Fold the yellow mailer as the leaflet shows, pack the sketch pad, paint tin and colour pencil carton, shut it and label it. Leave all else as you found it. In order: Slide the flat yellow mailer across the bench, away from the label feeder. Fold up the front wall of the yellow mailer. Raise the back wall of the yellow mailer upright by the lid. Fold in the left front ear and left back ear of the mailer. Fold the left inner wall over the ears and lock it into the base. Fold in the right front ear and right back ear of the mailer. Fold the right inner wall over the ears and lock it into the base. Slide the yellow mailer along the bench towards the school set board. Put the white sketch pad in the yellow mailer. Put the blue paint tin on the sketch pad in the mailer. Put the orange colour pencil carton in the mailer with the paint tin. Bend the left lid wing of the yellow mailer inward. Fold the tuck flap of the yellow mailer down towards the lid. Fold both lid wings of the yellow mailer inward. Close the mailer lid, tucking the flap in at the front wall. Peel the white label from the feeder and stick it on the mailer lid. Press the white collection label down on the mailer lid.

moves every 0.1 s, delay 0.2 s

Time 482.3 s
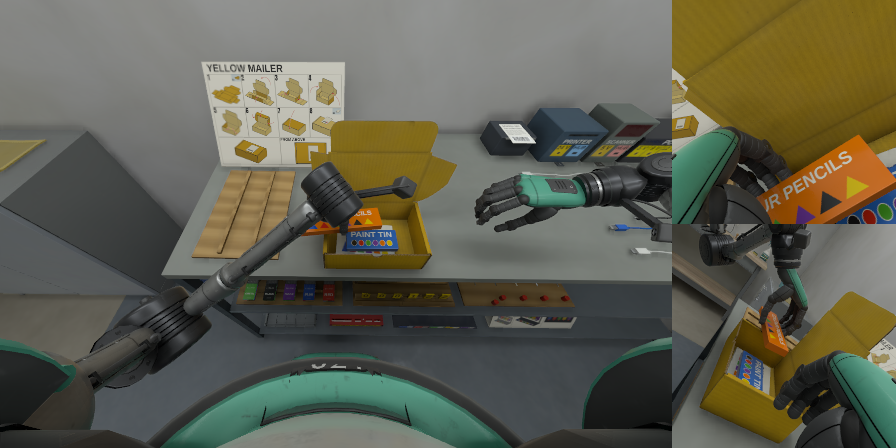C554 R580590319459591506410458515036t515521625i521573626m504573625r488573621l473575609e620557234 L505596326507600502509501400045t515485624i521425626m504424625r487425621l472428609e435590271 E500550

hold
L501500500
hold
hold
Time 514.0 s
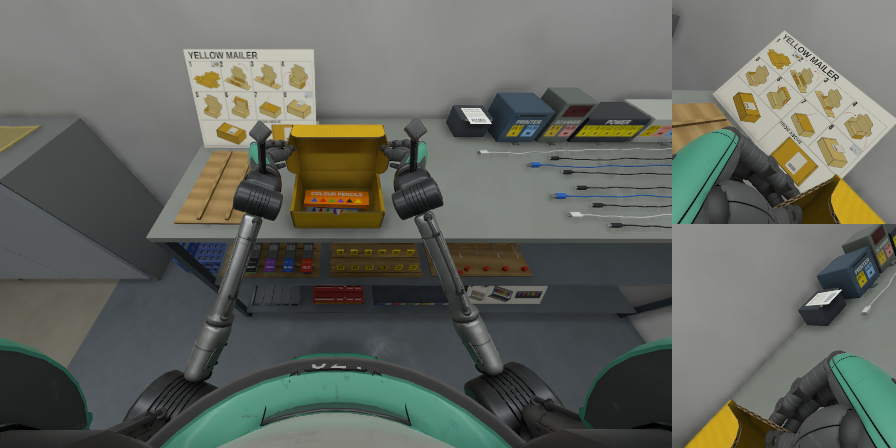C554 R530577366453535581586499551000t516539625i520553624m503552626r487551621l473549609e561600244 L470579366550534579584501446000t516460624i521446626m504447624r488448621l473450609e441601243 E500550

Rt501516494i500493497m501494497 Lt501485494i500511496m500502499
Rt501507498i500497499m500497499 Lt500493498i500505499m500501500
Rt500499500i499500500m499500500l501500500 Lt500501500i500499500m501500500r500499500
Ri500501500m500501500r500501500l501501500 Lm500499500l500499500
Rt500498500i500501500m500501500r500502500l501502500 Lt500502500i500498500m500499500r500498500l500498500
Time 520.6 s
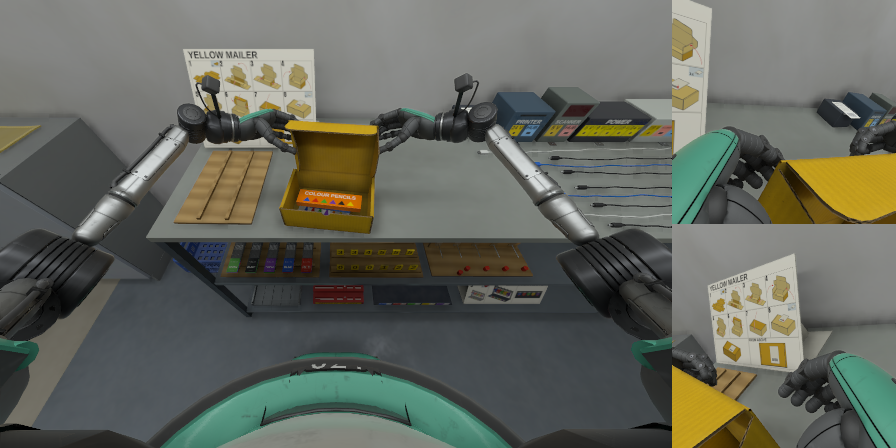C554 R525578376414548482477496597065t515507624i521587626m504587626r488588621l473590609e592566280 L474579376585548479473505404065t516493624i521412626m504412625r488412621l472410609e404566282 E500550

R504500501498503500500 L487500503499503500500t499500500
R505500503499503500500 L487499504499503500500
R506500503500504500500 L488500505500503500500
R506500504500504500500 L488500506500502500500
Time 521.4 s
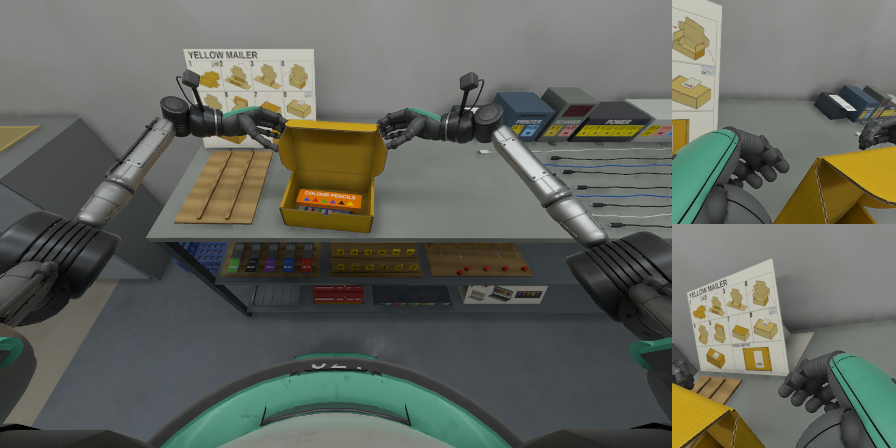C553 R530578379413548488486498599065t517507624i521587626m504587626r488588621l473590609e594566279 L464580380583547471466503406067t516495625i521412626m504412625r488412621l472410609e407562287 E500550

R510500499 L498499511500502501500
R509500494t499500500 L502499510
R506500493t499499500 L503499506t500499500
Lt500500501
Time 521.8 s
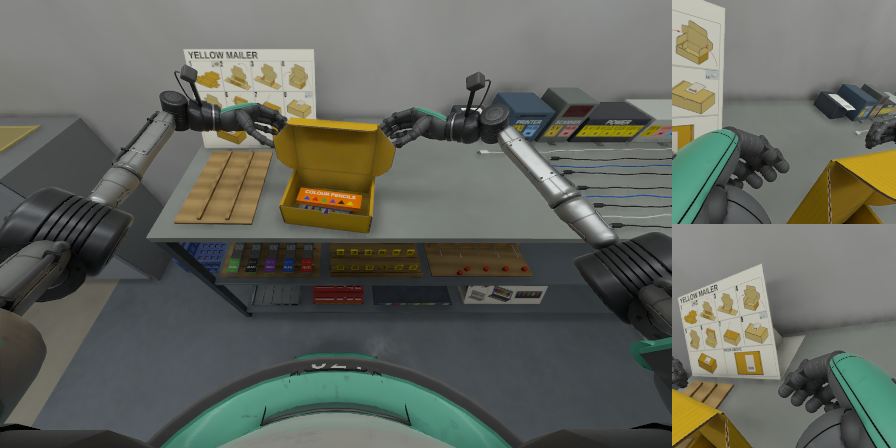C554 R533578379413548491489498599065t517507624i521587626m504587626r488588621l473590609e596565278 L462580384582548469463502407066t515493624i521412626m504412625r488412621l472410609e412558292 E500550

Rt499499500
hold
hold
L495500505498497500500
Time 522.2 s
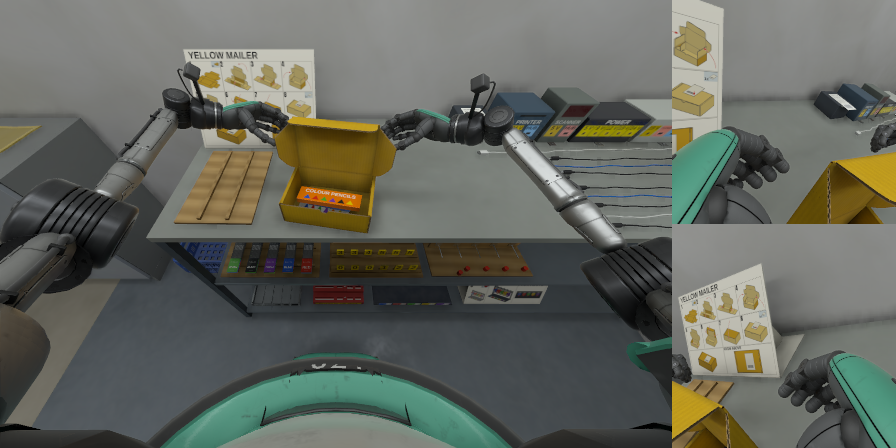C553 R534578378413548491489498599065t515507624i521587626m504587626r488588621l473590609e597565276 L463580385582548469463502407066t515494625i521412626m504412625r488412621l472410609e415556294 E500550

L491500509495494500500
L489499512496494500500
L491500511498495500500
L494499507
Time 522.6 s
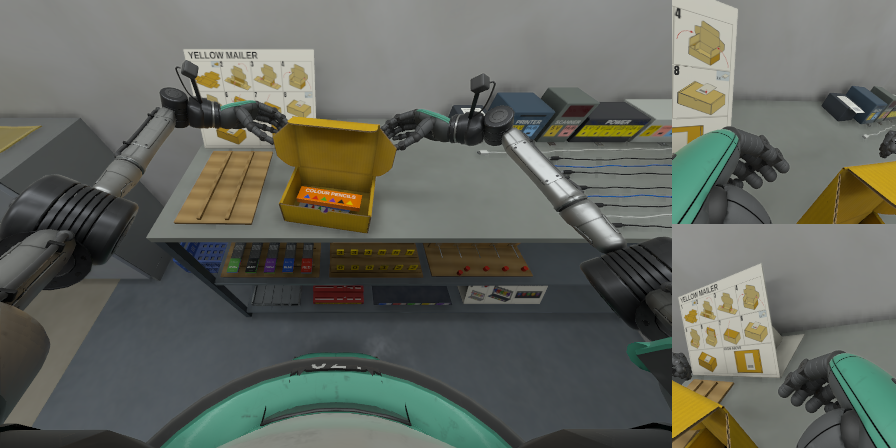C553 R534578378413548491489498599065t515507624i521587626m504587626r488588621l473590609e597565276 L461580387583547471468498405067t515494625i521412626m504412625r488412621l472410609e415555295 E500550

hold
hold
L500500500
hold
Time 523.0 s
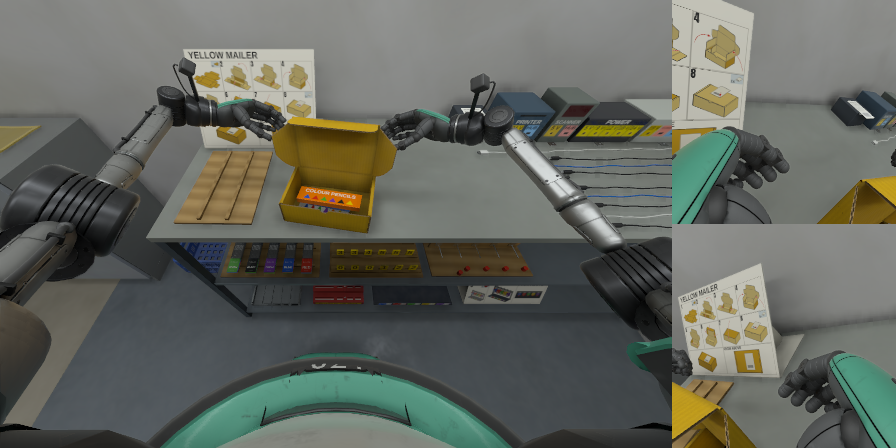C554 R534578378413548491489498599065t515506624i521587626m504587626r488588621l473590609e597565276 L459580390584546473471498404066t515494625i521412626m504412625r488412621l472410609e417552297 E500550

hold
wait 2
L500499499 B500502498
R500500501500499500500 L500499498500499500500 B500504496
L499500497 B500506494
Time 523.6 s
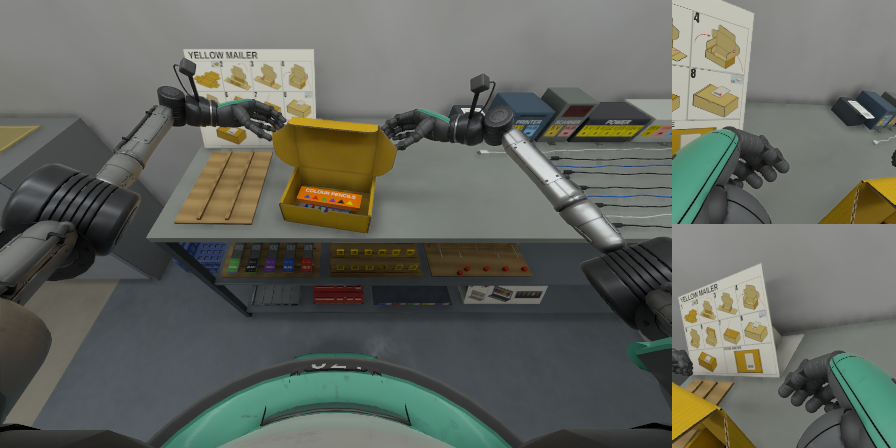C554 R534578378413548491489498599065t515506624i521587626m504587626r488588621l473590609e597565276 L459580390584546473471498404066t515494625i521412626m504412625r488412621l472410609e417552297 E500550

R499499502500498500500 L498501496500498500500 B501508493
R499499502500498500500 L499500496500498500500 B501510491
R500499503500498500500 L499499496500498500500 B501512489
R499499503500498500500 L499500495500498500500 B501513487
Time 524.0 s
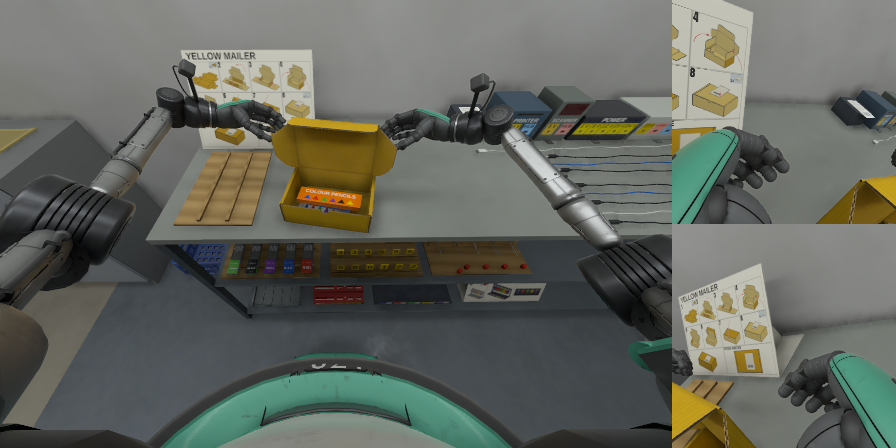C553 R534578379413547489487498599065t515506624i521587626m504587626r488588621l473590609e597565278 L458580389585547475473498404066t515494625i521412626m504412625r488412621l472410609e415555294 E500550

R500499502500497500500 L499500494500497500500 B501515486
R499500502500497500500 L499500494500497499500 B501516485
R500500503500497500500 L499500494500497499500 B501517485
R500499503500497500500 L499500493500497500500 B502517484
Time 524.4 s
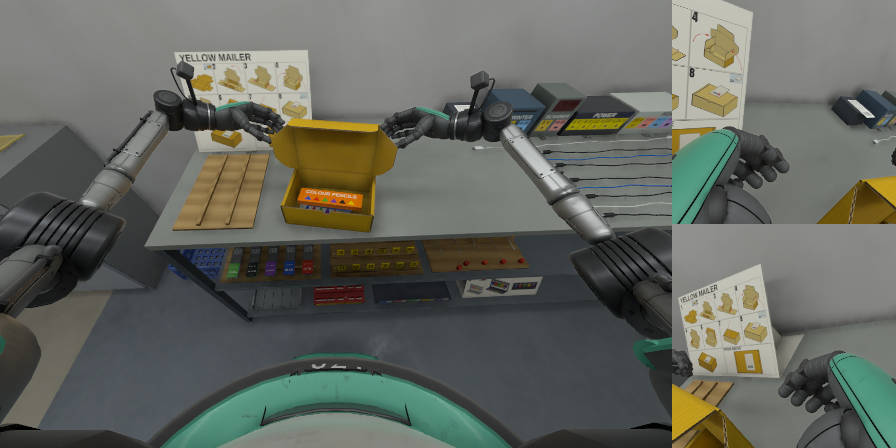C554 R534578380413547486483498599065t515506624i521587626m504587626r488588621l473590609e595565280 L458580387585547478476497403066t515494625i521412626m504412625r488412621l472410609e410558290 E500550

R500500503500497499500 L499500493500497500500 B502517484
R499500503500497499500 L500500493500497500500 B502517483
R500500503500497500500 L500500494500497500500 B501517484
R500499503500497500500 L500499494500497500500e489501491 B501516485
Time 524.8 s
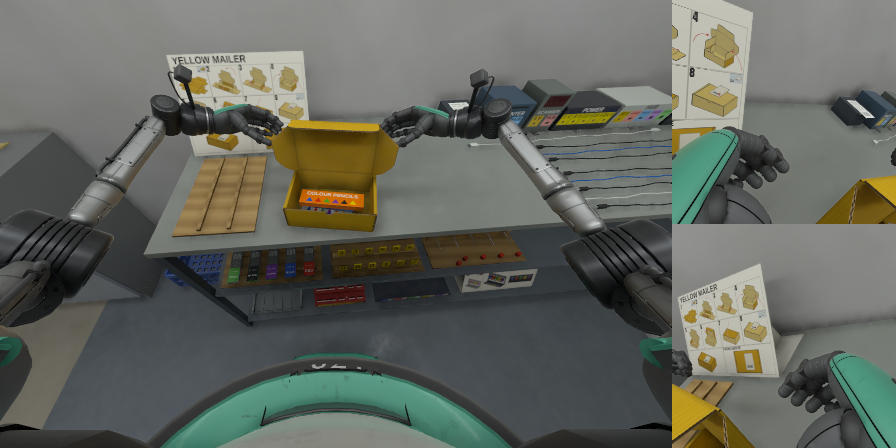C554 R534578381414548482479498598065t515506624i521587626m504587626r488588621l473590609e593564282 L458580385587547482481498402066t515494625i521412626m504412625r488412621l472410609e406561286 E500550

R500500502500497500500 L499499494500497500500 B501515486
R499499502500497500500 L500499494500497500500 B501514486
R500501503500497500500 L501500495500498500500 B501513487
L501500496500498500500 B501512489
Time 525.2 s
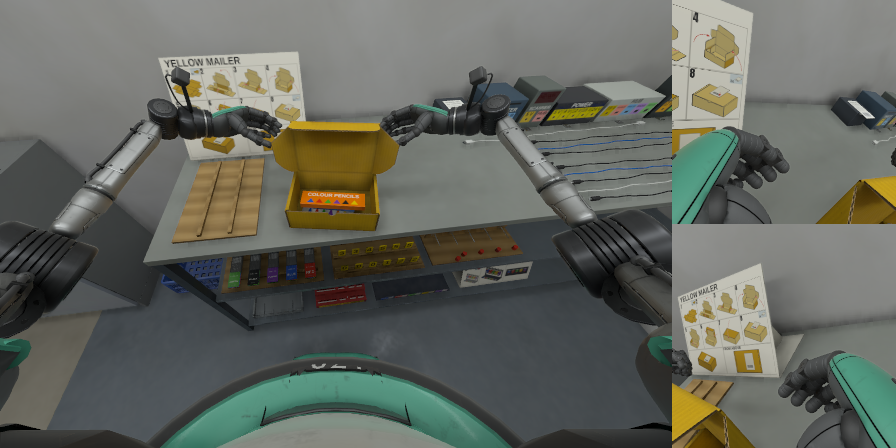C553 R535578382415548479475498597065t515506624i521587626m504587626r488588621l473590609e590562286 L458580383587547486485498401066t515494625i521412626m504412625r488412621l472410609e402562282 E500550

R500499502500498500500 L500500497 B501510491
L500500497500499500500 B501508493
L500500497500499500500 B500506495
R501500500500499500500 B500504496
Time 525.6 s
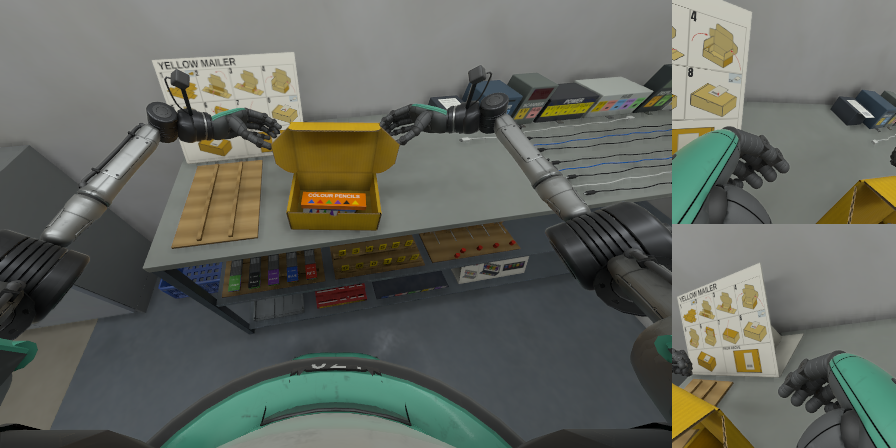C554 R534578383415548476472498596065t515506624i521587626m504587626r488588621l473590609e587561287 L458580381588547488487498401066t515494625i521412626m504412625r488412621l472410609e399563279 E500550

hold
hold
hold
R502499499500502500500 L505499502501503500500
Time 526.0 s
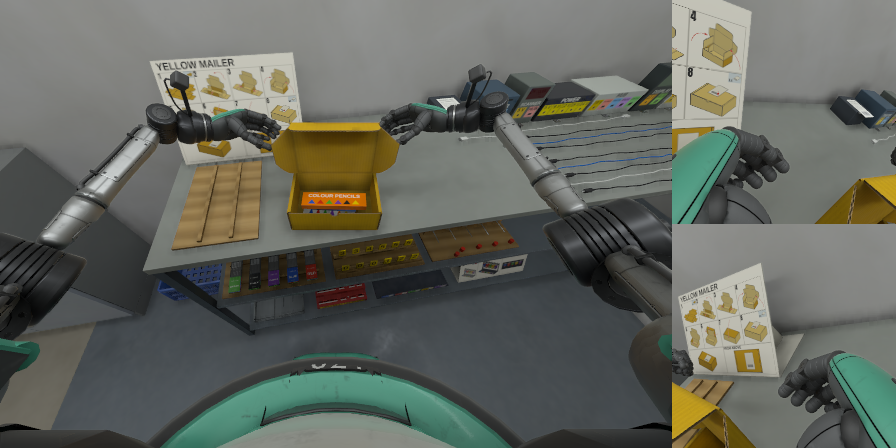C553 R534578383416548475471498596065t515506624i521587626m504587626r488588621l473590609e586560288 L458580381588547489488498401066t515494625i521412626m504412625r488412621l472410609e398564279 E500550

R503499498499505500500 L508498503501507500500
R504499498499506500500 L511498504502509500500
R504499498499506500500 L511498503502508500500
R501498496 L510498500501505500500
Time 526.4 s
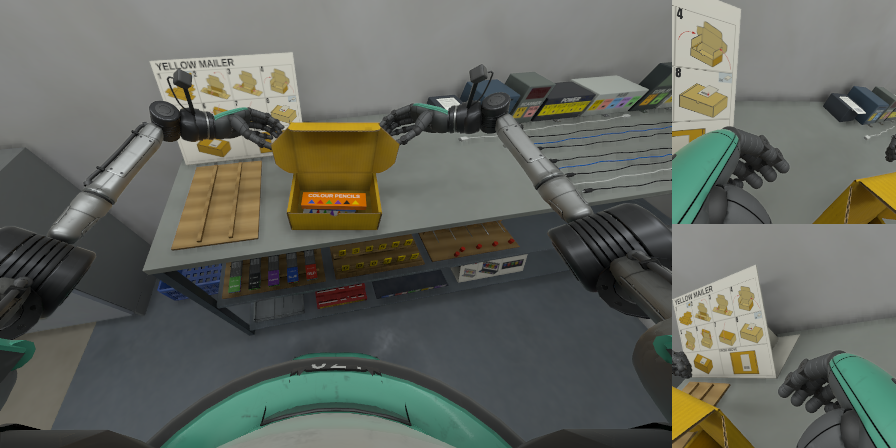C553 R535578382415547478475499597065t515506624i521587626m504587626r488588621l473590609e588561287 L460580381587547484482499402066t515494625i521412626m504412625r488412621l472410609e400563281 E500550

R497499494 L507498497
R493499493500500501500 L506500494
R491499492 L507500493
R491500492 L508500493
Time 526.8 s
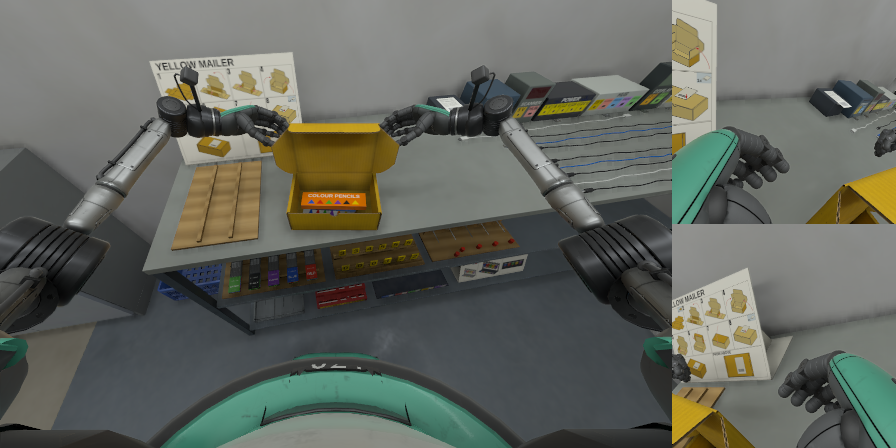C554 R535577381414547481479500598065t515507624i521587626m504587626r488588621l473590609e591563283 L463579381586547479476500403066t515494625i521412626m504412625r488412621l472410609e404563284 E500550

R491499492 L509499494
R490499493 L509500494
R489499494 L508500495t501500499
R492500496t502500500 L505500497
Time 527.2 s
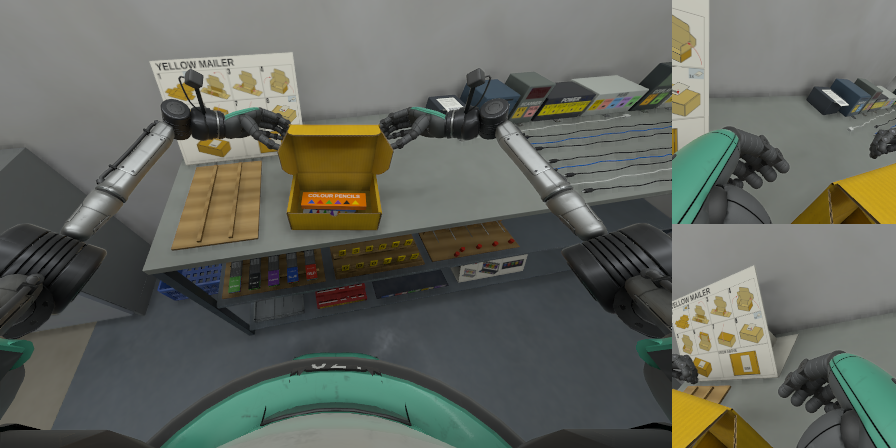C554 R531577378414547481479500598065t514506624i521587626m504587626r488588621l473590609e592564281 L467579378586547479476500403066t514494625i521412626m504412625r488412621l472410609e403564282 E500550

hold
Rt503500500
hold
Lt502500501
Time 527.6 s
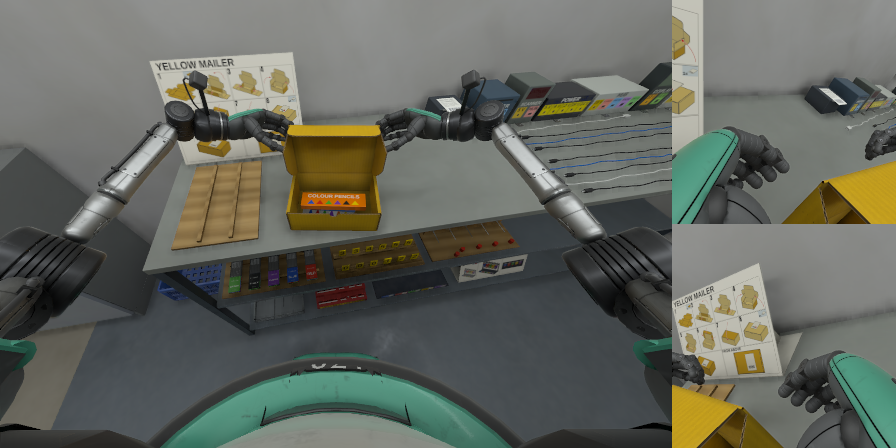C554 R529578377414547481479500598066t514506624i521587626m504587626r488588621l473590609e593565280 L468579377586547479476500403066t514494624i521412626m504412625r488412621l472410609e402565282 E500550

R498499500 L503499499
R494499499t503501501 L507499499500501500500
R491499498500501500500 L511500499
R490499498 L512500500
R491499499 L510499500
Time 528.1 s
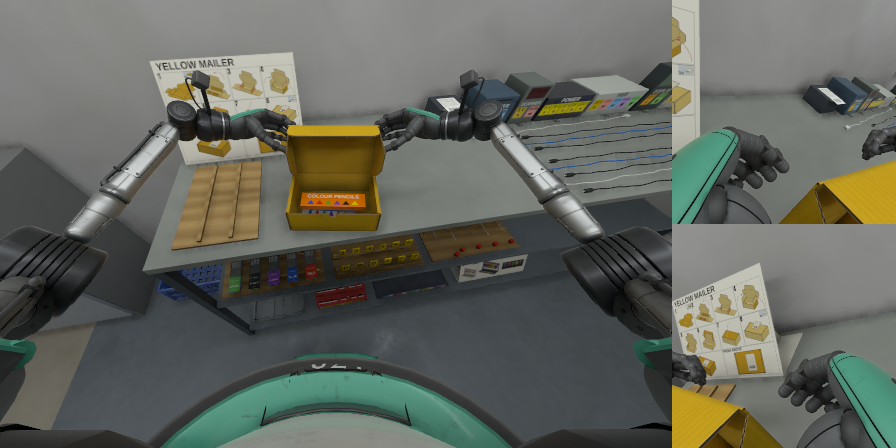C554 R528577377414547481479500598067t514505624i521587626m504587626r488588621l473590609e593565280 L470579377586547478476500403067t515494625i521412626m504412625r488412621l472410609e403565282 E500550

R490500500t504501500 L505499500
R492500500
Rt504502500
R498499500
